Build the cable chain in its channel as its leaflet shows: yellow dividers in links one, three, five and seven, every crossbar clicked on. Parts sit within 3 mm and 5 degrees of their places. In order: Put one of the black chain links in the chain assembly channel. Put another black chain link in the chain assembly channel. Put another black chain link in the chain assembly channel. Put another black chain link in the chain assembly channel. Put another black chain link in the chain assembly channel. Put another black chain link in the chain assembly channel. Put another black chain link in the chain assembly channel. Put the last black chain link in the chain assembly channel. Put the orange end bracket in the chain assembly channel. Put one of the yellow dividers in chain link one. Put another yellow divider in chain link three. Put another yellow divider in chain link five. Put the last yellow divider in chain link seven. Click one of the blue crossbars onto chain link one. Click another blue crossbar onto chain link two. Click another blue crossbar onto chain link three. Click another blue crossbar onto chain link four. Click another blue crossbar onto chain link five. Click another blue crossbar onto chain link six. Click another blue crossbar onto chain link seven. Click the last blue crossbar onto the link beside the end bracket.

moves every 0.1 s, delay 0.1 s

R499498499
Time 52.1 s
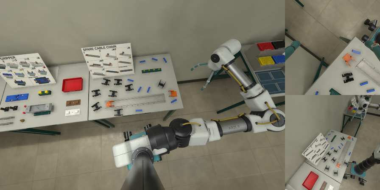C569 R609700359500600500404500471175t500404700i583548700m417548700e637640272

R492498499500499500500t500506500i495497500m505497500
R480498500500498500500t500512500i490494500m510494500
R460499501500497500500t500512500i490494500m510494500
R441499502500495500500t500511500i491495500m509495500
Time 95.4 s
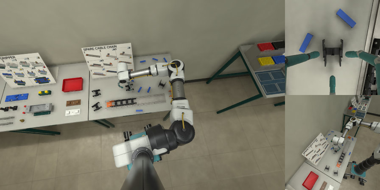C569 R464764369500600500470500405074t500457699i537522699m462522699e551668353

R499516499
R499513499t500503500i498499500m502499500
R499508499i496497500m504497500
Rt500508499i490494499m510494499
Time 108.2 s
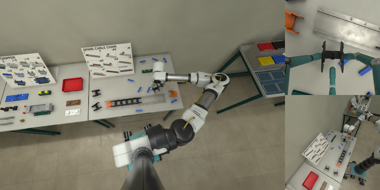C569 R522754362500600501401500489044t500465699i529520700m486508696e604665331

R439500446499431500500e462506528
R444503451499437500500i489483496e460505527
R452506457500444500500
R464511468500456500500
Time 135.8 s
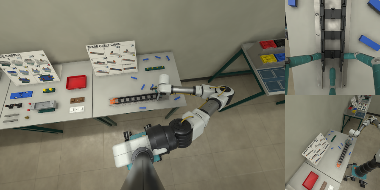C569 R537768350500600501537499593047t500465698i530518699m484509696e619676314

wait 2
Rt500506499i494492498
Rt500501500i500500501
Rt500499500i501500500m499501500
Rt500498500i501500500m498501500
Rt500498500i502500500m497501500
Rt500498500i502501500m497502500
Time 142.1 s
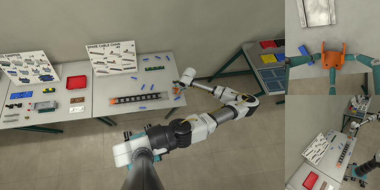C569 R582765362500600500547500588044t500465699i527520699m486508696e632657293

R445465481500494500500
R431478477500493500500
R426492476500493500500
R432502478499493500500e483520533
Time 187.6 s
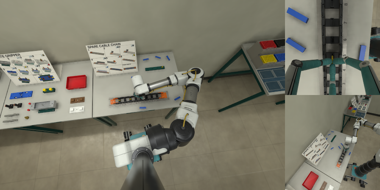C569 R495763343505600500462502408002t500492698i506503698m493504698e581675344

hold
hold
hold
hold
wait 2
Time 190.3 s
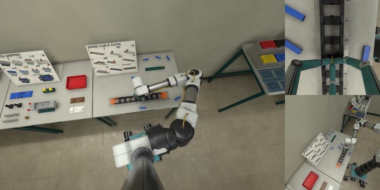C569 R495767344504600500462502408005t500490698i507504699m493504698e581677344

R499498499t500498500i502501499m498501499
Rt500498500m498501500
Rt500498500i503501500m498501500
R499498499t500498501i504502501m497501501
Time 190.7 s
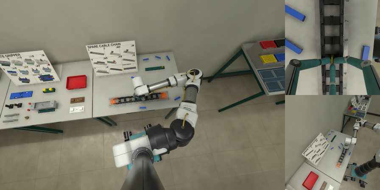C569 R495767344504600500462502408009t500488698i509505698m491506698e581677344

Rt500497501i504502501m497502501
R499497499i503502501
R499496499m498501501
R499496499t500498500i502502501
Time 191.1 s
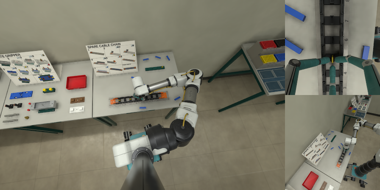C569 R494766344504600500462502408016t500486699i513507699m488507699e581677344

hold
hold
R500498498
hold
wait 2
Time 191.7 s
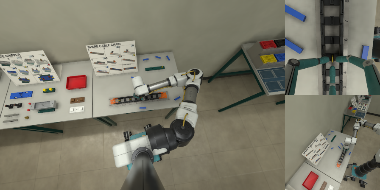C569 R495765344504600500462502408018t500484699i514508699m487507699e581677344

R500489501
R503478505
R512471520
R523472536
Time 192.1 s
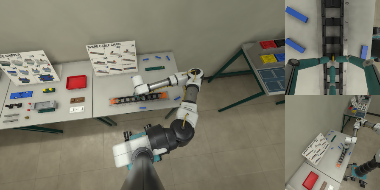C569 R496761345504600500462502408018t500484699i514508699m487508699e583674344

R534480552500500501500
R540488562
R544494566
R544497568500500501500e522487489
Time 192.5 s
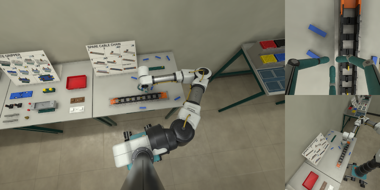C569 R507756363503600500462501408018t500484699i514508699m487507699e592669340

R545498569
R545498570501500501500
R545498569
R545498569501500501500
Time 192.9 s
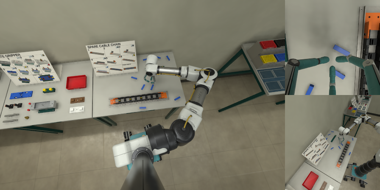C569 R521756386502600500462500408018t500484699i514508699m487507699e596666338

R545498569
R545498569501500501500
R545499568e484500510
R544500567e478500513
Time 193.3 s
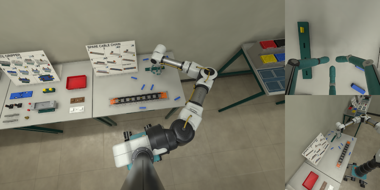C569 R535756408501600499462499408018t500484699i514508699m487507699e593666339

R539505560e472503516
R533512551501500500500
R523519535
R513522519
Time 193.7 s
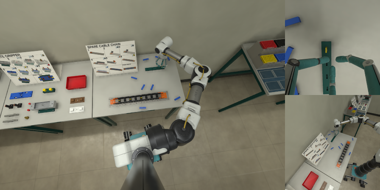C569 R546759425500600499462499408018t500484699i514508699m487507699e584667344

R506516508
R502509502
hold
R499500498501500500500
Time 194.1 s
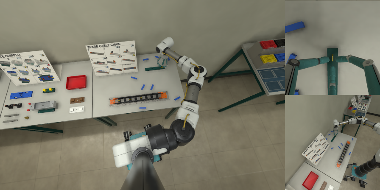C569 R547764428500600500462500408018t500484699i514508699m487507699e582669344

hold
hold
R500502498
R500505498
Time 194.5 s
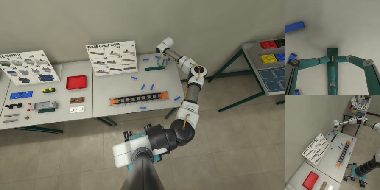C569 R547764427500600500462500408018t500484699i514508699m487507699e582669344

R500509498
R499509499
R499508498
R499505498t500501500i498499500m502499500
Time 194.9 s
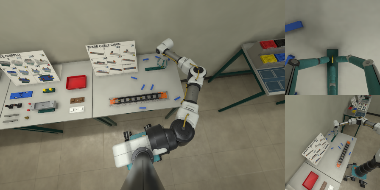C569 R547767427500600500462500408018t500484699i514508699m487507699e582671344

Ri498499499m502499499
R500500499t500505498i492496497m508496497
Rt500503500i498499500m501499500
R499499499t500501500i498499500m502499500
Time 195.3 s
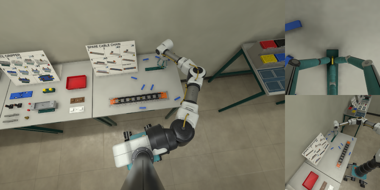C569 R548768428500600500462500408008t500488698i508505698m492505698e581671344

Rt500498502i502501502m497502502
Rt500500501i499499500m501500500
Rt500505499i494496498m506496498
Rt500504500i497498501m503498501
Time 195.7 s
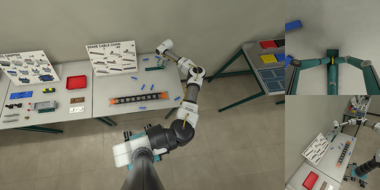C569 R547768428500600500462500408006t500489699i508504698m493504698e581671344

Rt500504500i498499501m501499501
Rt500501500i499500500m501500500
Rt500504498i493496496m507496496
Rt500507497i490493495m511494495
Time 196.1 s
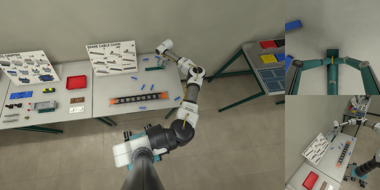C569 R547768428500600500462500408003t500491699i506504699m494504698e581671344

Rm509495496
Rt500508497i490494496m510495496
hold
hold
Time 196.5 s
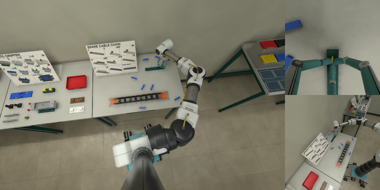C569 R547768428500600500462500408000t500492698i505504698m495503698e581671344

Ri490493496
R500496498
R500486498
R498474495
R493463481
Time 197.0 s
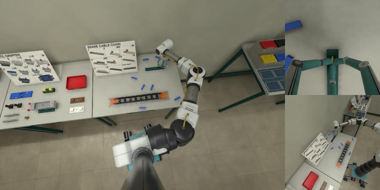C569 R548767427500600500462500408000t500492698i505503698m495503698e583670344

R486459463e532479487
R480467443500500499500
R474478429
R471490420499500499500
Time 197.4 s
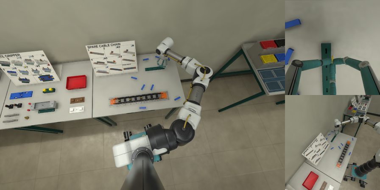C569 R544756417501600501462501408000t500492698i505503698m495503698e594665339

R470496417499500499500
R469499415499500499500
R469499415e522499483
R469499415499500499500
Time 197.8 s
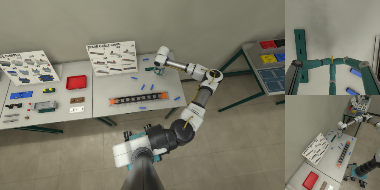C569 R534755391502600501462502408000t500492698i505503698m495503698e603665332

R469499416
R469499416499500499500
R470502418
R474509426499500499500
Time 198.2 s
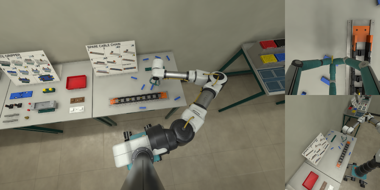C569 R525754366503600501462502408000t500492698i505503698m495503698e606665330

R478517440t500507498i490492495
R486524460
R492527479e495512501
R497521491
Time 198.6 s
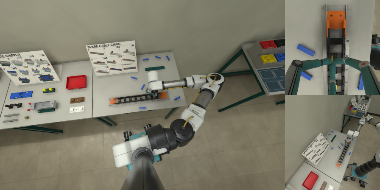C569 R519760348504600501462502408000t500492699i505503698m496503698e604670331

hold
hold
hold
hold
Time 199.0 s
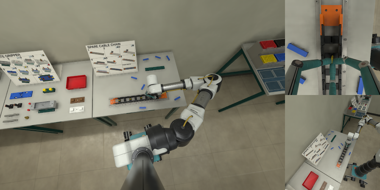C569 R519764347504600500462502408000t500492699i505503698m496503698e604671331

R499500499502500499500
R498502500503500497500
R498504499
R498506499
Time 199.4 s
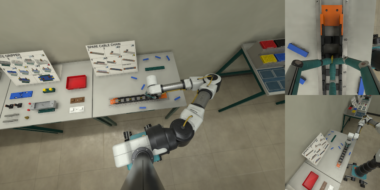C569 R519765347506600502462504408000t500492699i505503698m496503698e602672332

R499506499
R500505499
R500504499501500500500
hold
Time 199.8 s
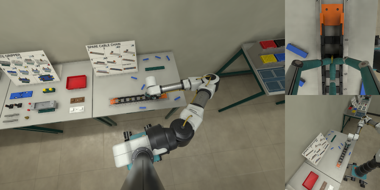C569 R519767347507600503462505408000t500492699i505503698m496503698e602673332

hold
hold
hold
R499497499t500503499i495496498m504497499
R499496499t500499500i500500501m500500501
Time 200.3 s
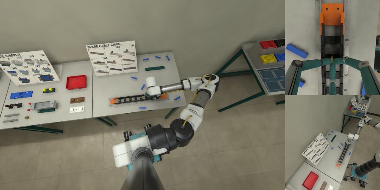C569 R519768347506600504462506408000t500492699i505503698m496503698e602673332

Ri501500500m499501500
R499497499t500499500i501501499m499501499
Rt500498500i502501499m498501499
Rm498501500
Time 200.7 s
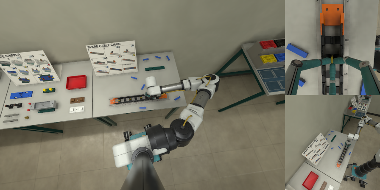C569 R519767347506600504462506408004t500490699i507504698m494504698e602673332

Ri503501500m498501500
Rt500499500i503502501m497502501
R499498499m497502501
R499497498
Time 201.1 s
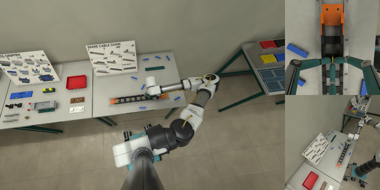C569 R519767347506600504462506408010t500488699i510505698m491505698e602673332

R499495498
R499494498t500499501i502502501
R500495499i501501500
Rm499500500
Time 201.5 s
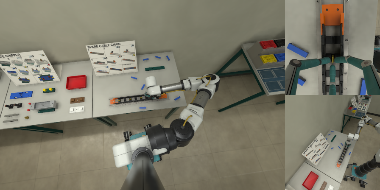C569 R519766347506600504462506408013t500487700i511507699m490506699e602673332

hold
Rm499500501
R499499499
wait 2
R499495499
R499491499500501500500
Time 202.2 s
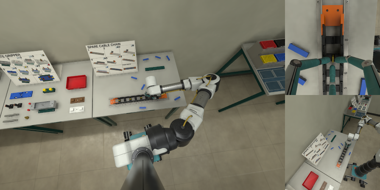C569 R519765347507600504462506408014t500487700i511507699m488506700e602672332

R499486500500502501500
R500483502499504502500t500497500i502501501m498501500
R500481508499507504500t500492500i507504501m493504500
R500481515499510505500t500487500i512507501m489507500
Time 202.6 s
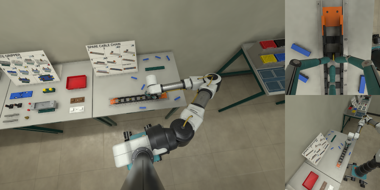C569 R519761348505600503458504409020t500483700i514508700m486508700e604670332

R499484523499513507500t500485500i514508500m486508500
R499488530500515508500t500484500i515508500m485509500
R499492534500516509500t500484500i515508500m485509500
R498495536500516509500t500486500i512507500m488507500
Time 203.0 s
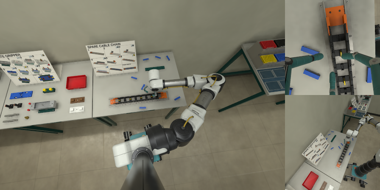C569 R518757357497600502445500416064t500462700i533519700m467519700e606668330

R499498536500516509500
R499500535501516509500
R499504532502515508500e506499495
R499506528502514508500
